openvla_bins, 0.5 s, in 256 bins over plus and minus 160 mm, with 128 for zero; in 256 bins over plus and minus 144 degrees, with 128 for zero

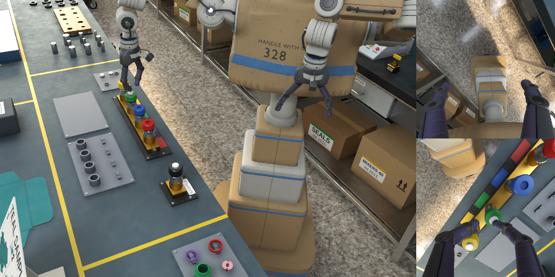R -259 -186 1340, -4 78 63, -46 54 -70, 23, tips 0 -20 146, 0 20 147. L 281 -86 1137, -3 78 63, -99 -12 9, 126, tips 0 75 146, 0 -74 147. Base. Camera 828, 4 -78 -63

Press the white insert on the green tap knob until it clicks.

129 136 136 128 128 128 46 128 128 128 128 128 128 128 128 128 128 128 128 255 128 128 128 128 128 128 128 128 128
